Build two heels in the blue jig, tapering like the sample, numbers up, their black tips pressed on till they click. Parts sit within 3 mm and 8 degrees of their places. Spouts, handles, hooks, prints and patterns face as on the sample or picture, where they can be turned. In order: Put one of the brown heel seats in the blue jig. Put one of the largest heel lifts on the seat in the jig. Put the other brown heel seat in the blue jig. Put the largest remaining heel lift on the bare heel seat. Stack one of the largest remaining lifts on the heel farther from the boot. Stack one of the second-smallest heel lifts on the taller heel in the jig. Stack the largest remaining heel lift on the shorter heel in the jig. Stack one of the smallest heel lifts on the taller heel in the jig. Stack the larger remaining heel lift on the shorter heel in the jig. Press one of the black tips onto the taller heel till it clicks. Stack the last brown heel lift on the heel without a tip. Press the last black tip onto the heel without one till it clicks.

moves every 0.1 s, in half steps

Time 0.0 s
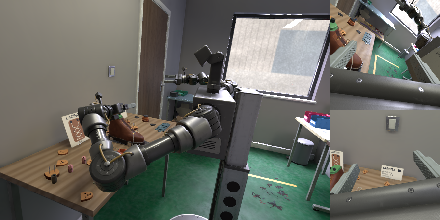C515 R509533610401507510507473596110e640537611 L461563477541507591584457466110e473583367

hold
R500496500 L500496500
R500486500e500486500 L500486500e500486500
R500472500e500470500 L500470500e500470500
R500458500e500456500 L500456500e500456500
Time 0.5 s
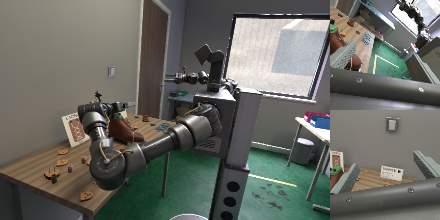C515 R509531610401507510507473596110e640534611 L461561477541507591584457466110e473581368

R501446498e500450500 L501446498e500452500
R501442498e500448500 L501444498e497450501
R500448500e500452500 L500448500e499452502
R500450500e500452500 L500450500e500452500
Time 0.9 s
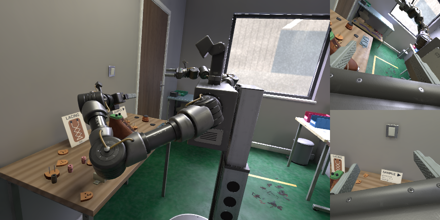C515 R509519610401507510507473596110e640524611 L461550477541507591584457466110e472571368

R500452500e500454500 L500452500e500452500
R500452500e500454500 L500454500e501452498
R500456500e500454500 L500456500e500454500
R500454500e500454500 L500454500e500454500
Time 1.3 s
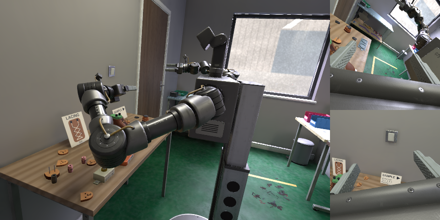C515 R509510610401507510507473596110e640515611 L461541477541507591584457466110e472562368

R500454500e500454500 L500454500e500454500
R500456500e500456500 L500456500e500456500
R501458498e500456500 L500458500e500458500
R501460498e500458500 L500460500e501458498
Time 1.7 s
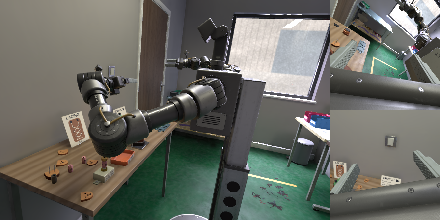C515 R509501610401507510507473596110e640506611 L461532477541507591584457466110e472553368

R500468500e502464501 L500468500e504462498
R500482500e502478501 L501482498e504476498
hold
hold
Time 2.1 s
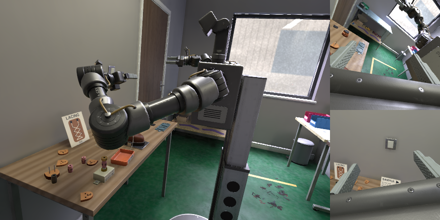C515 R509497610401507510507473596110e640502611 L461528477541507591584457466110e473548367

hold
hold
hold
B500500499
B500500495
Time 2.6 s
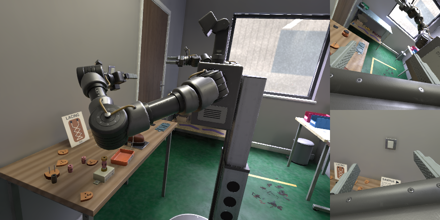C515 R509497610401507510507473596110e640502611 L461528477541507591584457466110e473548367

B500500487
B500500477
L501500503 B500500468
R503500502 B500500460
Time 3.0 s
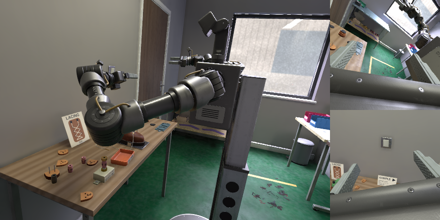C515 R515497612401507514512473596110e648502608 L461528482545507589582457462110e467548374

B500500453
B500500446
L502498501 B500500439
R503498499 B500500434
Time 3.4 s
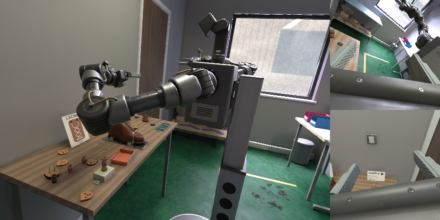C515 R540497622405507530527473592110e668502596 L465528503559507580575457449110e453548393

B500500429
B500500422
R502500501 B500500419
L500500500 B500500416
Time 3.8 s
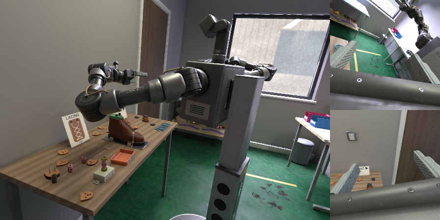C515 R574497628414507550547473584110e693502574 L474528528575507566562457434110e439548423

B500500414
B500500413
R501498498 B500500413
B500500415
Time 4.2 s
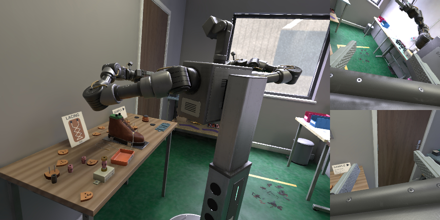C515 R612497625429507570566473570110e715502544 L491528553589507545543457421110e431548460

B500500415
B500500418
B500500423
R498500499 B500500425
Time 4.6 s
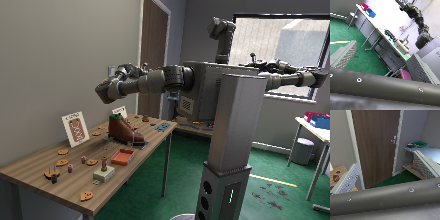C515 R648497614447507585581473553110e728502510 L513528572597507523523457413110e433548496

B500500430
B500500436
B500500443
R497500501 B500500450
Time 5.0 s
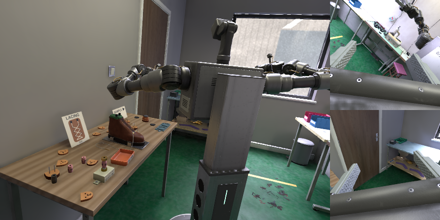C515 R673497599464507593589473536110e733502482 L533528584600507504506457410110e440548524

B500500458
B500500465
B500500474
R499498502 L498500499 B500500483
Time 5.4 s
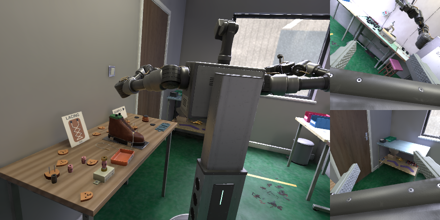C515 R686497589474507596593473527110e733502466 L545528588600507493497457410110e446548539

R496498502 L496500499 B500500492
L496500499 B504500497
B512500500
B524500501
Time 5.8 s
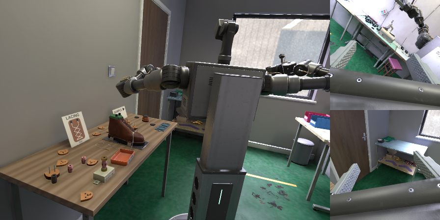C515 R687497588476507597593473525110e733501467 L546527589599507492496458410110e447548543

B535500501
B545500501
B553500500
B561500500
